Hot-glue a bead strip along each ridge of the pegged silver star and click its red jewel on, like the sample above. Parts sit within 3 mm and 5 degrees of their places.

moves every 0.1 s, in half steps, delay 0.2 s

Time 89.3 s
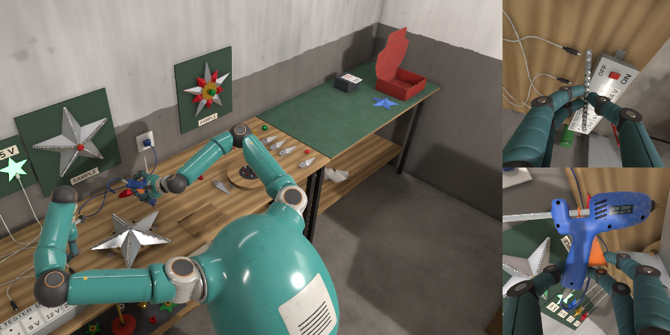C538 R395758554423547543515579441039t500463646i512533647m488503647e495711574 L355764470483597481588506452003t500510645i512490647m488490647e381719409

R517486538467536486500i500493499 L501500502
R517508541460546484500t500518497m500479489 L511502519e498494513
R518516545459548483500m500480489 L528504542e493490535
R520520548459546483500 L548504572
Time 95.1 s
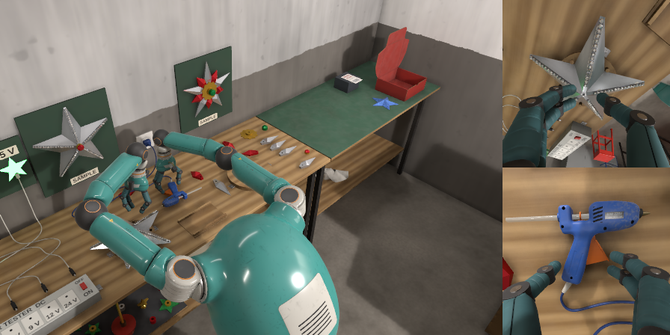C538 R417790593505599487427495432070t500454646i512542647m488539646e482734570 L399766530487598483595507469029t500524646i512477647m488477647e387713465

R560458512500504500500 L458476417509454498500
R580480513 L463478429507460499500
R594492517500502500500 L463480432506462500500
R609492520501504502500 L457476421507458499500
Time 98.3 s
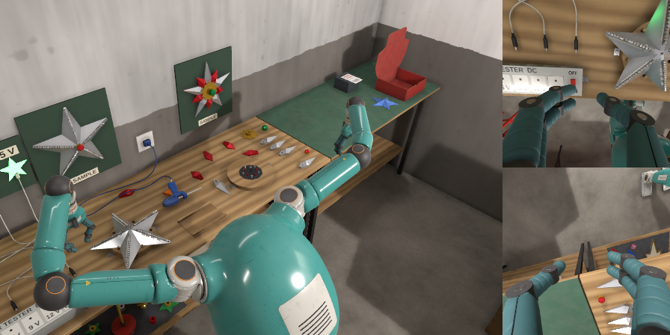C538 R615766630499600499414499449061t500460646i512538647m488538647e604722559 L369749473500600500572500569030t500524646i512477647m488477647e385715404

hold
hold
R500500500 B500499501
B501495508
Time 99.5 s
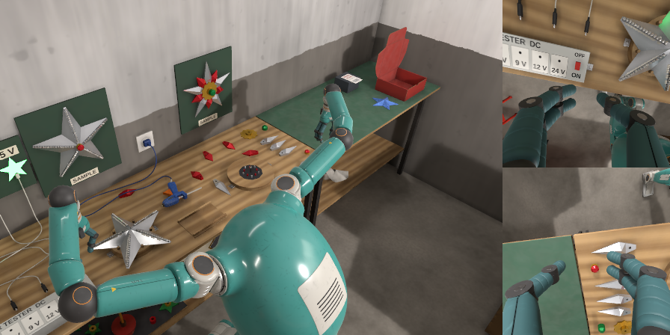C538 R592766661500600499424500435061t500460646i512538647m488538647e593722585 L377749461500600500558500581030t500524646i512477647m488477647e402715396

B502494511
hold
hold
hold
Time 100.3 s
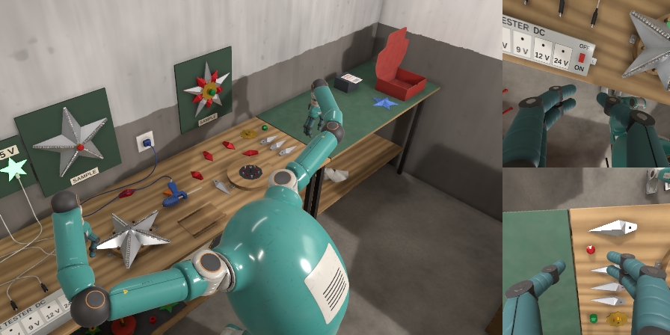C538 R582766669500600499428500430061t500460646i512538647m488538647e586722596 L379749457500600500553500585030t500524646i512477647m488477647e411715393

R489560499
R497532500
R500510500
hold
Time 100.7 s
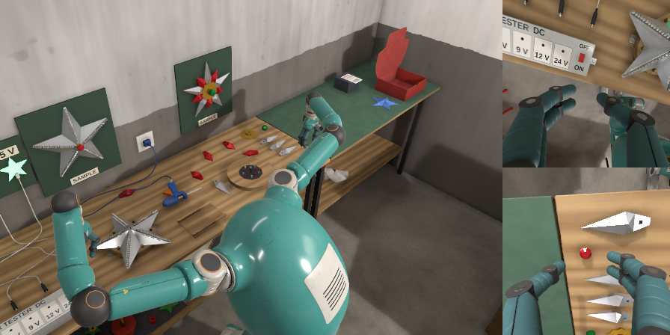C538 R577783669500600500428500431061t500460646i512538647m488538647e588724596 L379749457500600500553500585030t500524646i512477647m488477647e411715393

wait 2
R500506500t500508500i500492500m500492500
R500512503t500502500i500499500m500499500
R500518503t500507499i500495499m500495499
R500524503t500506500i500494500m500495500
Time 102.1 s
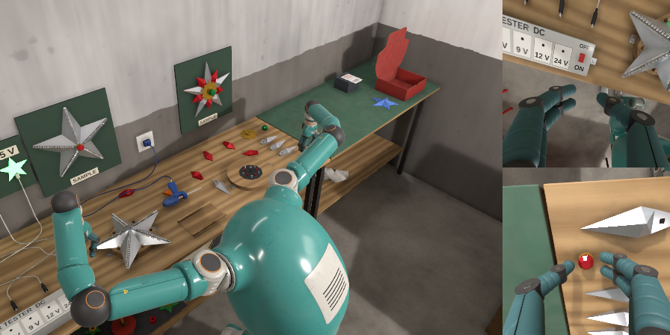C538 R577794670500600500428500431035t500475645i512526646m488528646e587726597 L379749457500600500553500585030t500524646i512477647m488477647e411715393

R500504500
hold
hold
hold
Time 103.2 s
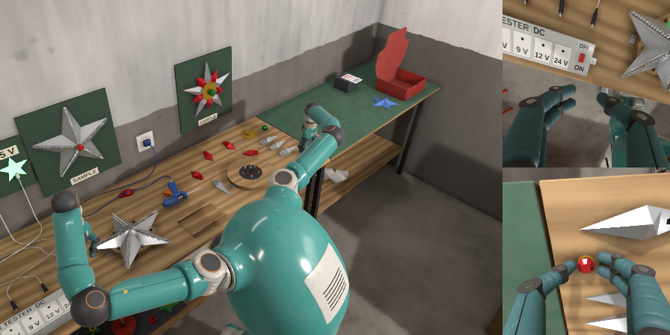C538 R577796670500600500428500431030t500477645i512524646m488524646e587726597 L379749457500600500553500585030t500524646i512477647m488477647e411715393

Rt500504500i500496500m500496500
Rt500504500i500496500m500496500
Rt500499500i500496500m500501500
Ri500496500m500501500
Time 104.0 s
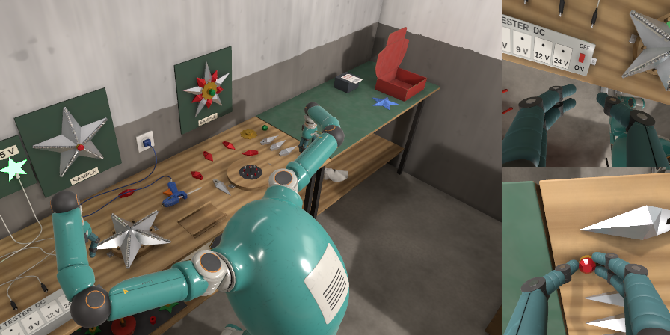C538 R577796670500600500428500431021t500480646i512516647m488520647e587726597 L379749457500600500553500585030t500524646i512477647m488477647e411715393

R500496500t500521490i500486493m500483493
R500486500t500523489i500484493m500480492
R500464500t500524487i500483492m500478491
R501434502t500525487i500483493e503494495
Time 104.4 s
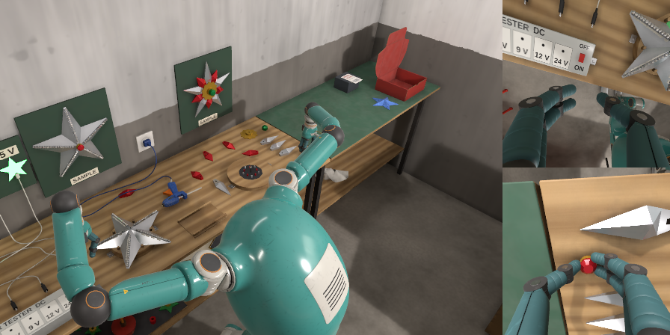C538 R577796670500600500428500431015t500484645i512514646m488519647e587726597 L379749457500600500553500585030t500524646i512477647m488477647e411715393

R492418494e506492492
R476416481t500526486i500481492m500476490e509490489
R452434462500504500500t500529484i500479490m500473488
R427462442500506500500t500532481i500476489m500471486
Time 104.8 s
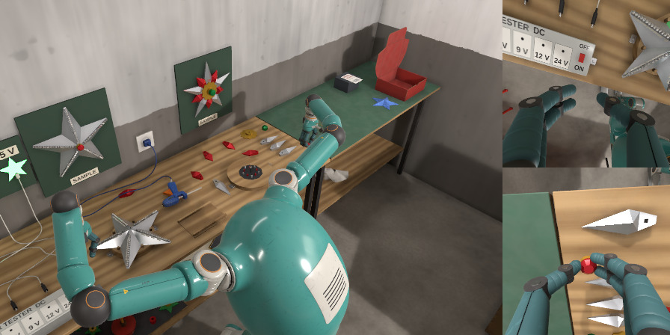C538 R576783669499600500428500430014t500485644i512514645m488519646e588724596 L379749457500600500553500585030t500524646i512477647m488477647e411715393

R409484427500508500500t500533479i500475488m500469485
R405494423498508501500
R404496421498508501500e511500488
R403496423498508501500e502502499
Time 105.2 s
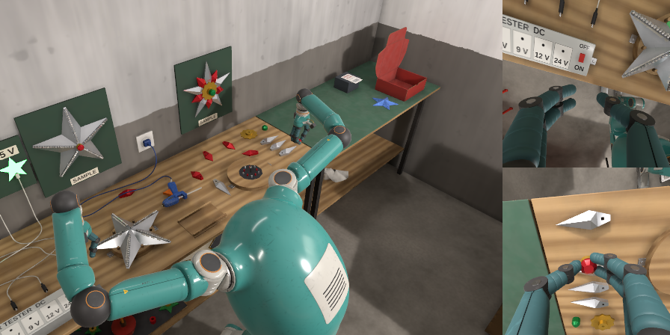C538 R562773658500600501425501433013t500486644i512513645m488519646e593722590 L379749457500600500553500585030t500524646i512477647m488477647e411715393

R403496423497508503500e494502508
R404496421497508503500e488498513
R404496421498506501500e480496520
R404496421498506501500e469496529
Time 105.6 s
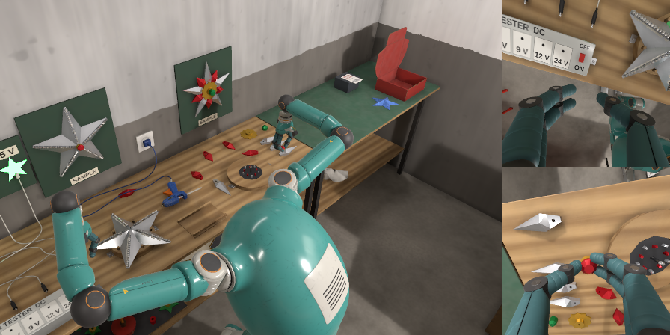C538 R541772641500600501422501438013t500486644i512513645m488519646e594722589 L379749457500600500553500585030t500524646i512477647m488477647e411715393

R404494424498508501500e462496535
R404494424498508501500t500530483i500477489m500470486e451494542
R405496423498508501500t500525487i500481492m500474489e441494545
R405496423497508503500t500527485i500479490m500472487
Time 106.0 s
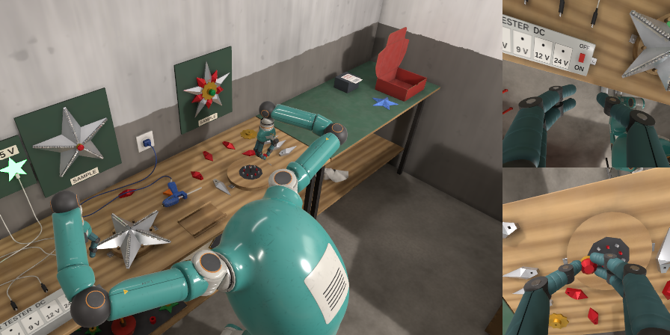C538 R520770623500600501418501442013t500486644i512513645m488519646e588721595 L379749457500600500553500585030t500524646i512477647m488477647e411715393

R405494423498508501500t500531482i500476488m500470485
R407494424498508501500t500532480i500475487m500468484
R407496424498508501500t500528485i500479490m500472487
R408496423498508501500t500522489i500483493m500476490
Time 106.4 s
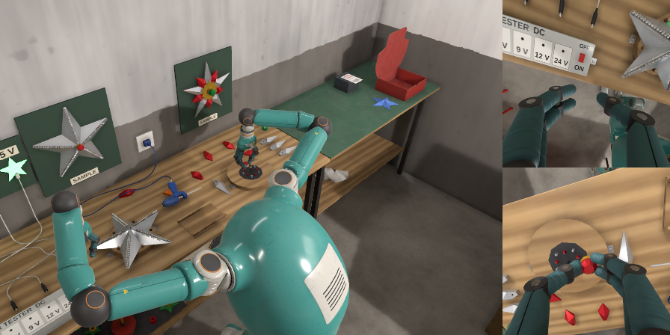C538 R499769606500600501415501447014t500486644i512514645m488519646e572720605 L379749457500600500553500585030t500524646i512477647m488477647e411715393

R407494424498508501500e380492526
R405494423498508501500e377488516
R428496440500506500500
R465498472
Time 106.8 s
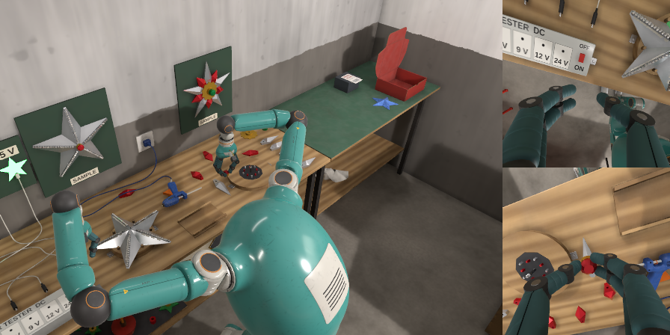C538 R478768590500600500412500452014t500485644i512514646m488519647e548719614 L379749457500600500553500585030t500524646i512477647m488477647e411715393

hold
hold
R501500502498500501500m500476489
R479500484498502501500
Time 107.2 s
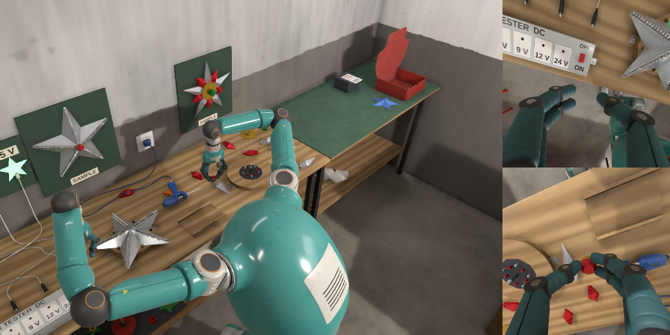C538 R468767582500600501411501454014t500485644i512514646m488519647e534718614 L379749457500600500553500585030t500524646i512477647m488477647e411715393

R440498451500504500500
R412494428500506500500
R404494421500508500500e376488469
R408496426500508500500e387486460
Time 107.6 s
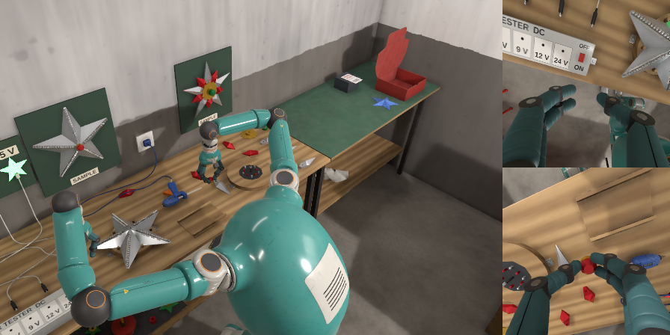C538 R462767577500600500410500456014t500485644i512514646m488519646e526717614 L380749457500600500553500585030t500524646i512477647m488477647e411715393

R412498428501506502500t500524487i500482492m500474488e394492453
R421502436500504503500t500524488m500475488e410496453
R435504448t500523489i500483493m500476489
R444506456t500526486i500480491m500473487
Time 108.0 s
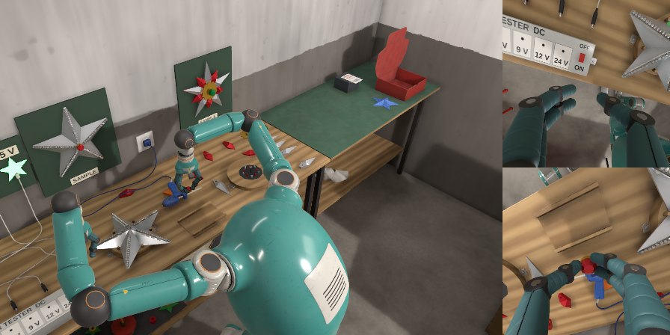C538 R444766562501600500408501460014t500485644i512514646m488519646e500715605 L379749457500600500553500585030t500524646i512477647m488477647e411715393

R448508458t500523489i500483493m500476489
R448508458
R448508458500500500500
R447508456
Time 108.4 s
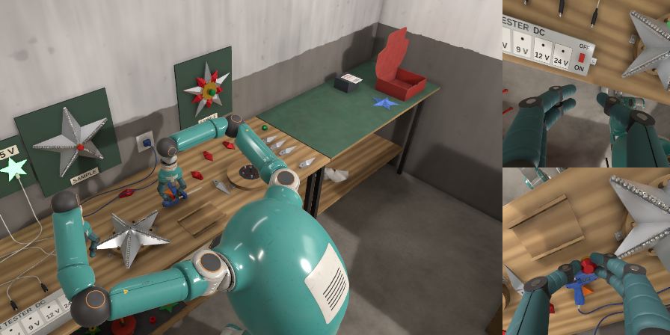C538 R428767549500600500408500462014t500485644i512513646m488519646e486716596 L379749457500600500553500585030t500524646i512477647m488477647e411715393

R445508457e454502450
R445508457e457500447
R447508456
R447508456
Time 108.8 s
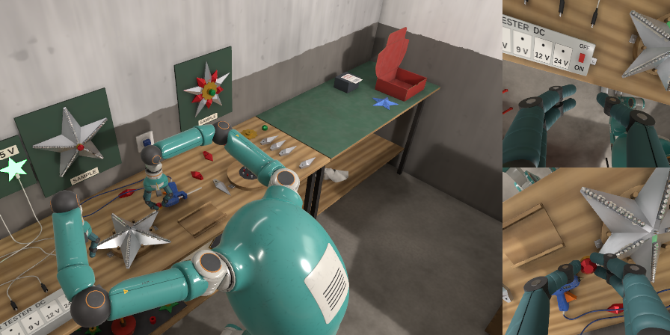C538 R418769541501600500408501462014t500485645i512513646m488518646e475717585 L379749457500600500553500585030t500524646i512477647m488477647e411715393

R447508456
R448508458
R447508456
R452506462
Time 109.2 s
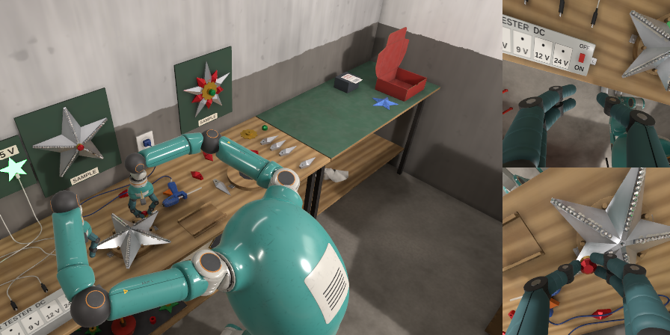C538 R406770531501600500408501462014t500485645i512513646m488518646e466719572 L379749457500600500553500585030t500524646i512477647m488477647e411715393

R464504470
R477504483i500484493
hold
R497500500501500502500
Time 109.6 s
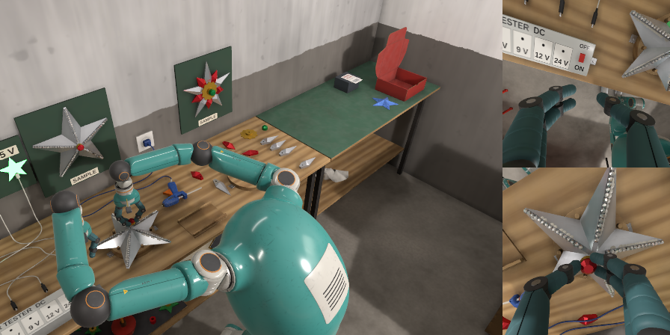C538 R395772522501600500408501462014t500485645i512513646m488518646e459722557 L379749457500600500553500585030t500524646i512477647m488477647e411715393

hold
hold
hold
hold
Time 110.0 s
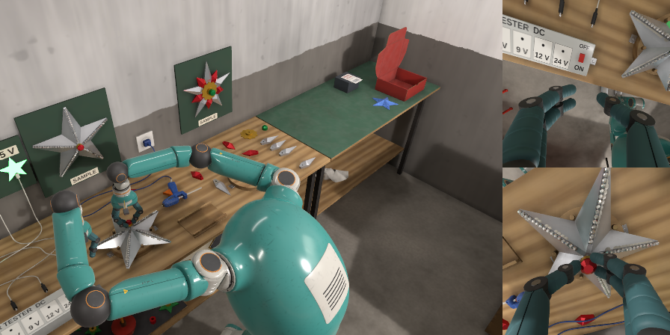C538 R393772521500600500408500462014t500485645i512513646m488518646e459722555 L379749457500600500553500585030t500524646i512477647m488477647e411715393

hold
R502504499
R502510496
R502514496
R502514496
R502514499e503498503
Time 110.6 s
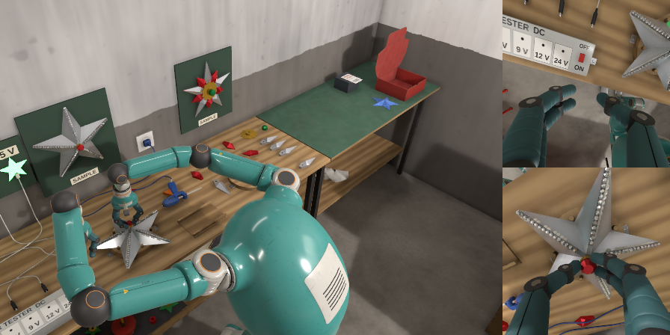C538 R393774520500600500408500462014t500485645i512513646m488518646e459723556 L379749457500600500553500585030t500524646i512477647m488477647e411715393

R502512499e501498502
R500510500
R500510500
R500512500
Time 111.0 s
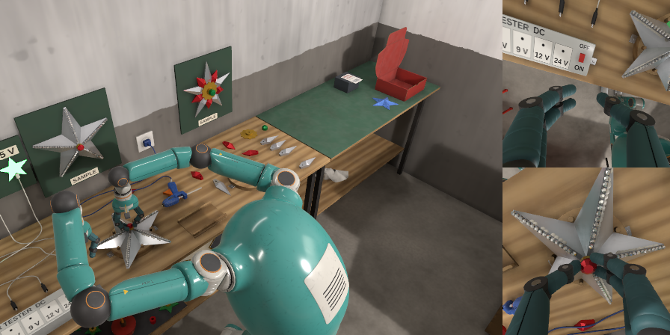C538 R394777520500600500408500462014t500485645i512513646m488518646e459723556 L379749457500600500553500585030t500524646i512477647m488477647e411715393

R500514500t500525488i500483493m500474488
R500516500t500528485i500480491m500472486
R500518500t500531481i500478489m500470484
Rt500533480i500477488m500469483
Ri500477489m500469484
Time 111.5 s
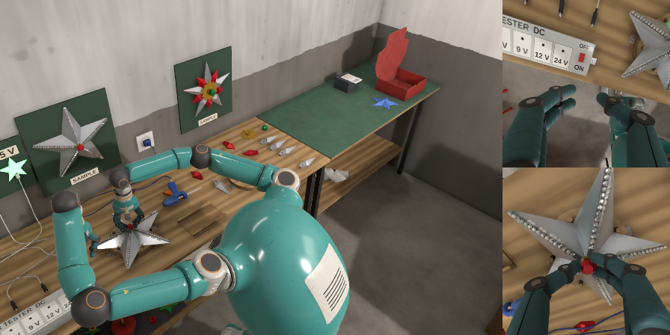C538 R394777520499600500408499462014t500485645i512513645m488518646e459724557 L379749457500600500553500585030t500524646i512477647m488477647e411715393

Rt500532481
hold
R500516500t500525487i500483493m500476489
R500508500t500509496i500494498m500491497
R500500500t500499500i500501500m500501500
R500498500t500498500i500502500m500502500
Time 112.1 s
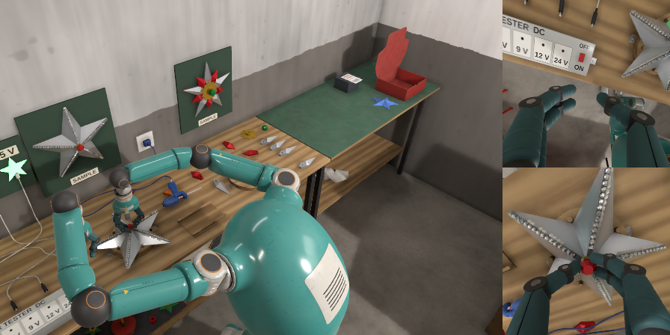C538 R394778520499600500408499462013t500485644i512513645m488518645e459724557 L379749457500600500553500585030t500524646i512477647m488477647e411715393

R500498500t500498500i500503500m500503500
R500496500
R500492500t500499500
hold
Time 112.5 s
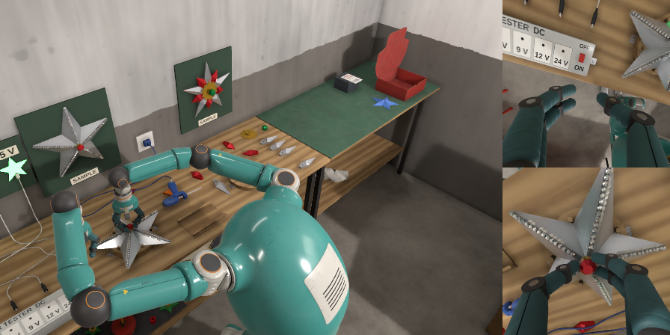C538 R394777520500600500408500462019t500482645i512515645m488521646e458724556 L379749457500600500553500585030t500524646i512477647m488477647e411715393

Rt500498500i500503500m500499500
Rt500497501i500504501m500499501
Ri500504501
Rt500503501i500498501m500498501
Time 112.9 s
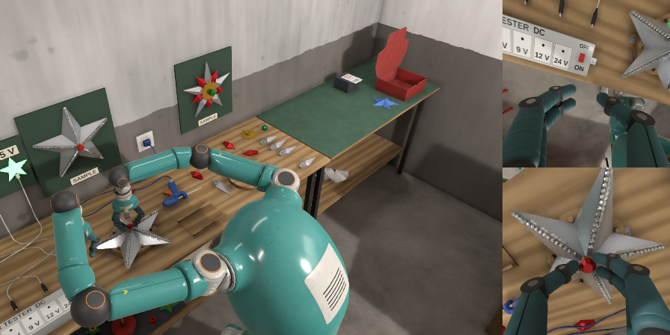C538 R394776520500600500408500462022t500481645i512517645m488522646e459723556 L379749457500600500553500585030t500524646i512477647m488477647e411715393

Rt500505500m500495500
Rt500506500i500496500m500495500
Rt500503500i500495500m500498500
Rt500500499i500495500m500500499
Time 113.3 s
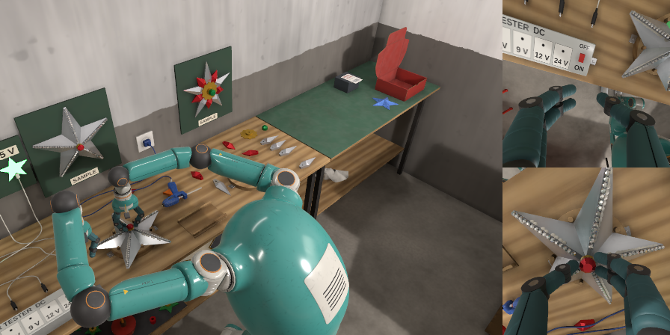C538 R394776520500600500408500462023t500480646i512519646m488520647e459723556 L379749457500600500553500585030t500524646i512477647m488477647e411715393

Rt500500499m500500499
Rt500508497i500496498m500494498
Rt500522490i500487494m500483494
Rt500529485i500481491m500477491
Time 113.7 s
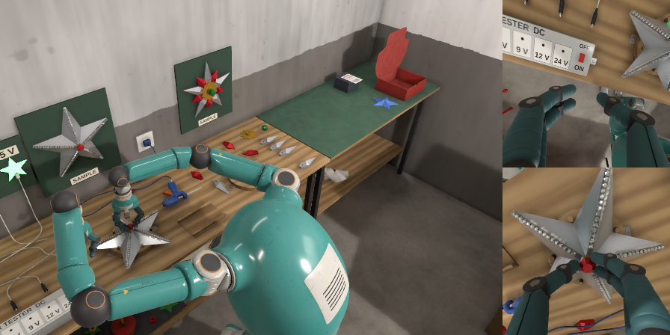C538 R394776520500600500408500462019t500481646i512514647m488520647e459723556 L379749457500600500553500585030t500524646i512477647m488477647e411715393

R500504500t500527486
R500510500t500522489i500486494
R498518501t500514494i500493497m500481493
R498524501t500510496i500501500m500483494
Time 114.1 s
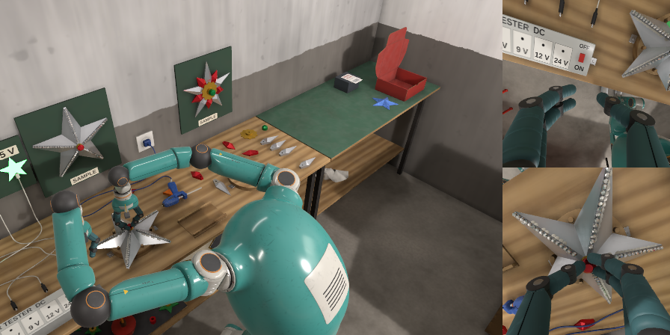C538 R394776520500600500408500462004t500491642i512507644m488517646e459723556 L379749457500600500553500585030t500524646i512477647m488477647e411715393

R501530502t500506498i500506503m500486495
R501534502t500503499i500505502m500493498
R498536501t500499501i500508503m500496499
R498538501m500496500
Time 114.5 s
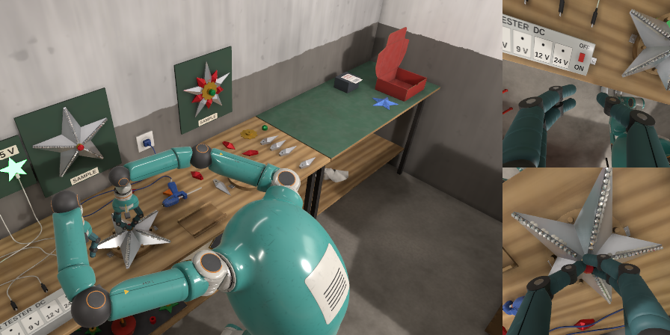C538 R394776520499600500408499462002t500491642i512503642m488517646e459723557 L380749457500600500553500585030t500524646i512477647m488477647e411715393

hold
hold
R498524501t500500501i500504502m500497500
R498512501t500500501i500499500m500499500
R498504501t500498500i500501500m500501500
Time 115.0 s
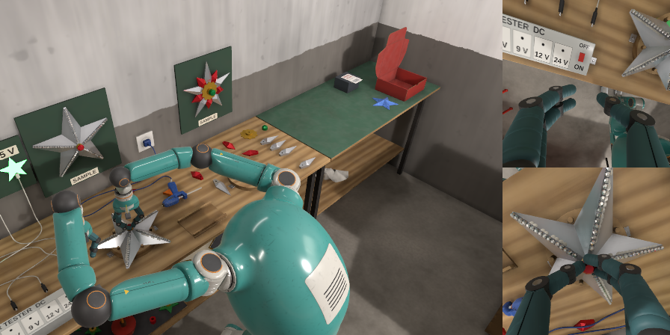C538 R394776520498600500408499462005t500490642i512504642m488519645e459724557 L380749457500600500553500585030t500524646i512477647m488477647e411715393

R498498501t500497500i500503500m500503500
R498498501t500496500i500504500m500504500
Rt500491501i500512501m500507500
Rt500491502i500517503m500505501
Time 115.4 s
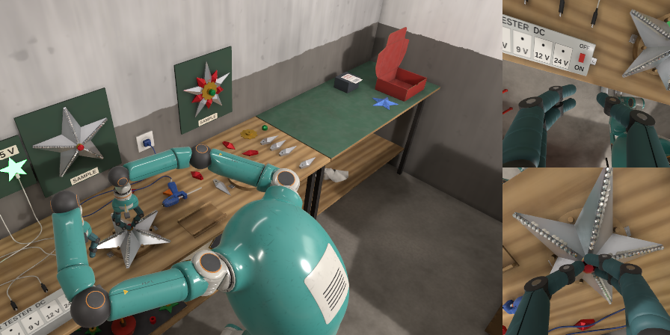C538 R394776520500600500408500462007t500489642i512505642m488520645e459724556 L379749457500600500553500585030t500524646i512477647m488477647e411715393

Rt500492502i500519504m500502501
R500502500t500494502i500510503m500498501
R500504500i500503501
R500506500
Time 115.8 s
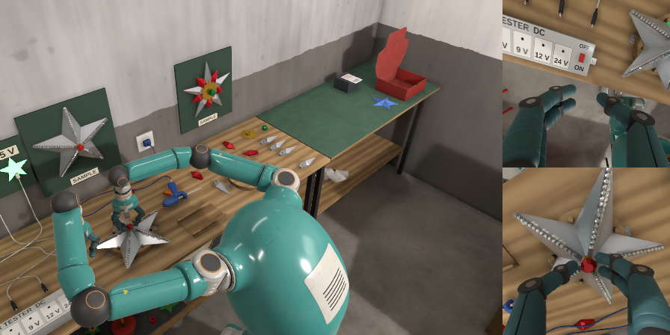C538 R394776520500600500408500462029t500479644i512523646m488525646e459724556 L379749457500600500553500585030t500524646i512477647m488477647e411715393

R500508500i500499500
R500508500
R500506500
R500504500m500501500
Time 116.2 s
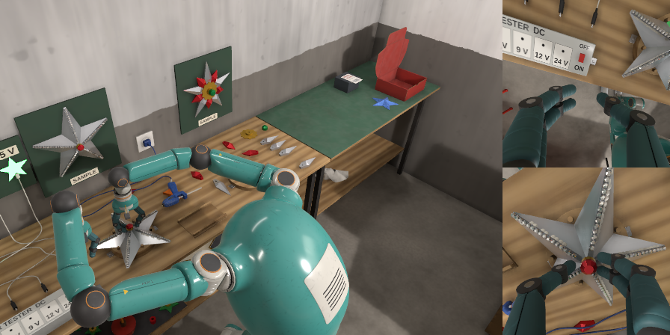C538 R394777520500600500408500462030t500476645i512524646m488523646e458724556 L379749457500600500553500585030t500524646i512477647m488477647e411715393

hold
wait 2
Rt500504500i500496500m500495500
hold
Rt500504500i500496500
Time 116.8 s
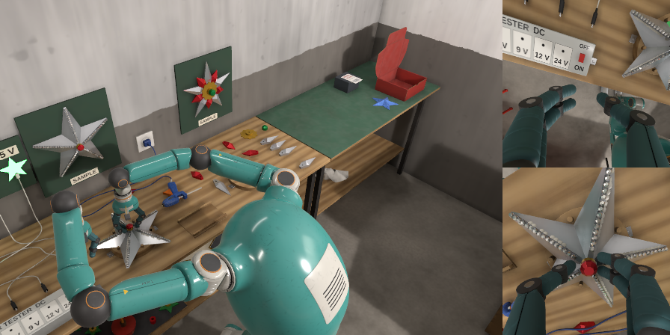C538 R394778520500600500408500462031t500476645i512524646m488524646e458725556 L379749457500600500553500585030t500524646i512477647m488477647e411715393

Rt500504500i500496500m500495500
Rt500504500i500496500m500500499
Rt500504501i500496501m500501500
Rt500499500i500496500
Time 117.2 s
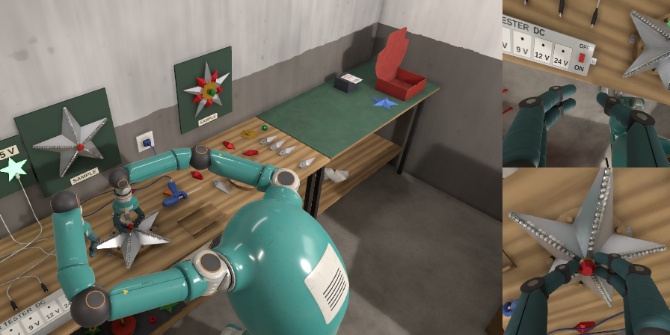C538 R394778520500600500408500462021t500481645i512519646m488519647e458725556 L379749457500600500553500585030t500524646i512477647m488477647e411715393

Ri500496500
Ri500495500
Ri500495500
Ri500498500
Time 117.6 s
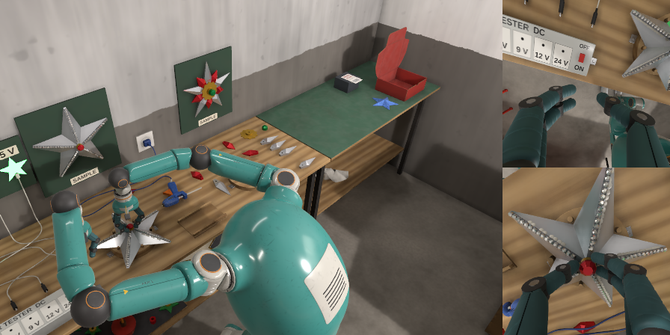C538 R394778520500600500408500462020t500481645i512515647m488521647e458725556 L379749457500600500553500585030t500524646i512477647m488477647e411715393

Rt500511496i500493496m500491497
Rt500518493i500487494m500486495
Rt500514495i500490496m500489497
R500498500t500515494i500489496m500487496
R500496500t500517492i500487494m500485494
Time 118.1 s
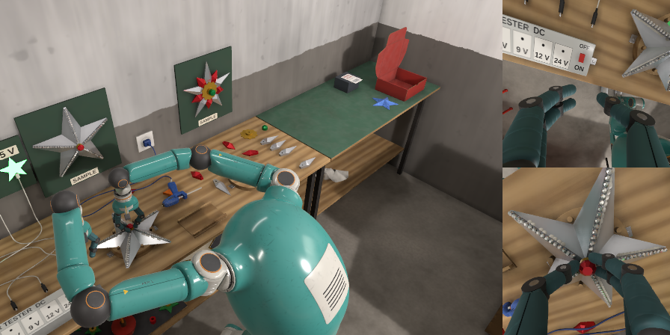C538 R394778520500600500408500462014t500483644i512511646m488519646e458725556 L379749457500600500553500585030t500524646i512477647m488477647e411715393

R500494500t500519491i500486494m500483494
Rt500521490i500485493m500482493
hold
Rt500521490i500485493m500481493
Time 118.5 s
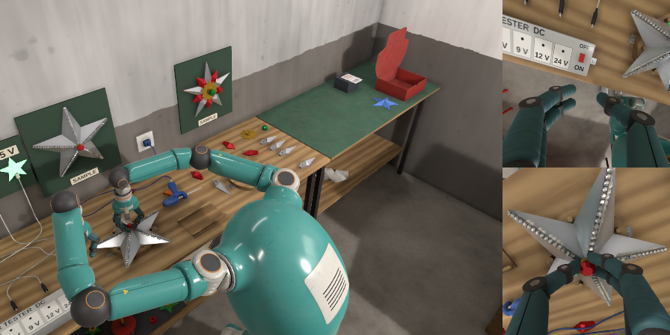C538 R394777520500600500408500462013t500484644i512510645m488518646e458724556 L379749457500600500553500585030t500524646i512477647m488477647e411715393

hold
hold
R500504500
R500506500
hold
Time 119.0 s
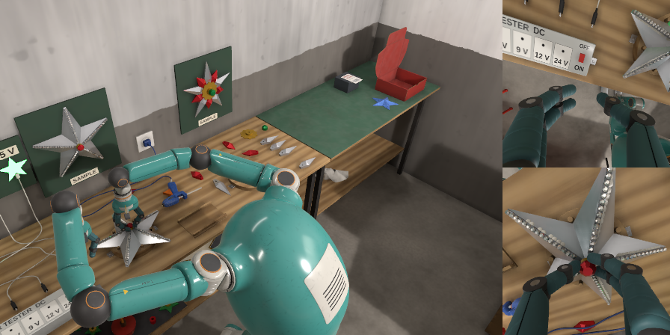C538 R394777520500600500408500462013t500484644i512510645m488518646e458724556 L379749457500600500553500585030t500524646i512477647m488477647e411715393

R500502500
Rt500522489i500484493m500480492
hold
R501500502t500518492i500488495m500484494
Rt500506498i500496499m500494499
R500498500t500499500i500501500m500501500
R500498500t500498500i500502500m500502500
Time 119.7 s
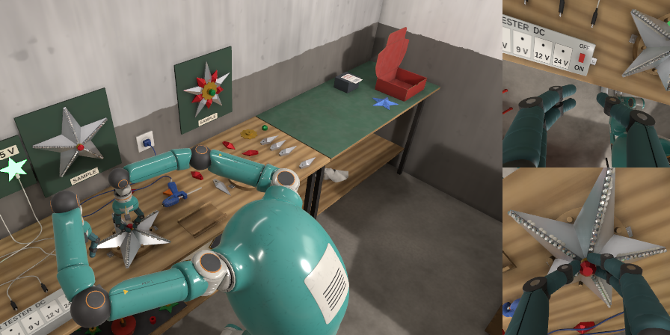C538 R394778520500600500408500461013t500484644i512509645m488518646e458725557 L379749457500600500553500585030t500524646i512477647m488477647e411715393

R500496500t500497500i500503500m500503500
R500482500t500496500i500504500m500504500
R500466500t500486500i500519500m500513500e506476495
R501450502t500486501i500522500m500513500
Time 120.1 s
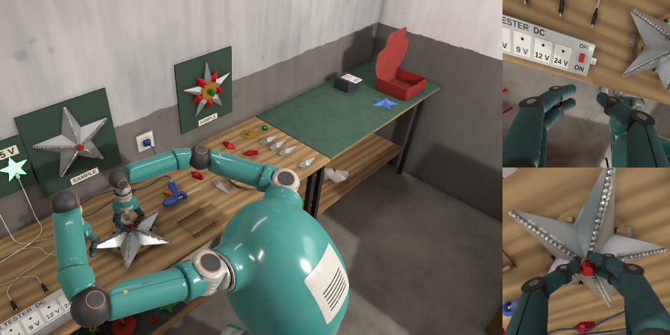C538 R394778520500600500408500461018t500482645i512512646m488521647e458725556 L379749457500600500553500585030t500524646i512477647m488477647e411715393

R505438503i500517500m500508500
R525436510i500508500
R547438521t500498500
R571454531
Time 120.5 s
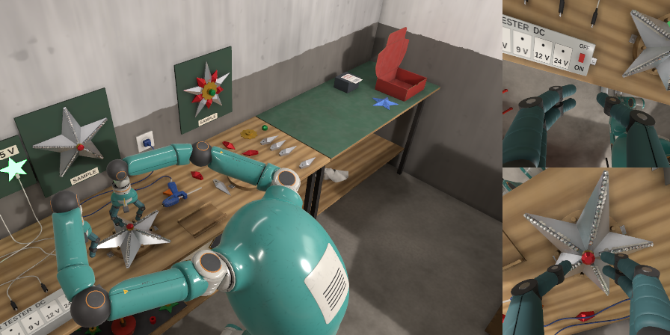C538 R394767520500600500408500462047t500468645i512531646m488533647e459719555 L379749457500600500553500585030t500524646i512477647m488477647e411715393

R589466537t500499500e551468591
R597474543e559472591
R599476542e563476583
R599476542
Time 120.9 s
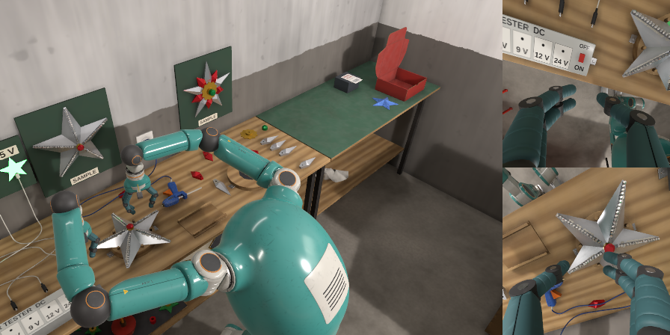C538 R409756526499600501408499461050t500466645i512533646m488533647e468711570 L379749457500600500553500585030t500524646i512477647m488477647e411715393

R595474540
R578482533
R555488524
R527494514
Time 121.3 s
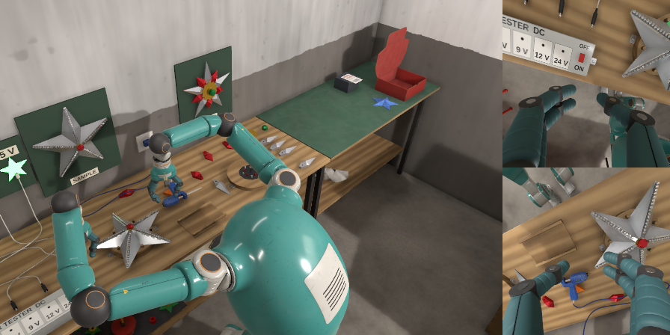C538 R430751536499600501408499461050t500466646i512533646m488533647e482707588 L379749457500600500553500585030t500524646i512477647m488477647e411715393

R508498503
hold
hold
hold
